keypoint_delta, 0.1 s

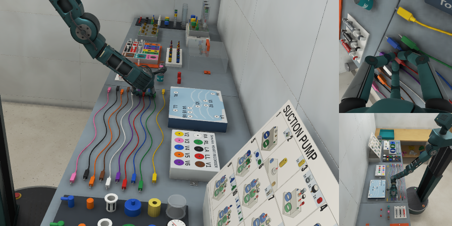R -51 687 1436, 2 80 60, -2 60 -80, 9, tips 0 -9 153, 12 7 152, -13 7 152. Base. Camera 705, 4 48 88, 100 -9 0

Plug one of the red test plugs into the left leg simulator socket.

R499494501500506491500495505t500507496i492495496m508495496
